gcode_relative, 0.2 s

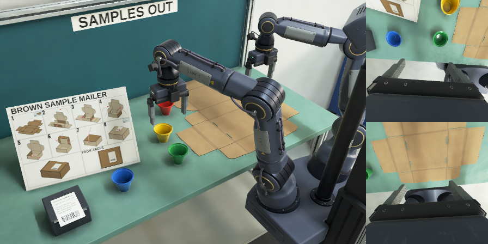R 377 7 271, 0 0 -100, 0 -100 0, 110. L 336 446 272, 0 0 -100, 0 -100 0, 110. Base. Camera -476 909 923, 68 -44 -59, -53 -85 2

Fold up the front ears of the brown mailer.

T1 G91 G1 X0.4 Y0.4 Z-0.1
T2 G91 G1 X0.4 Y0.4 Z-0.3
M100 (base) 2.3 -7.8 0.0
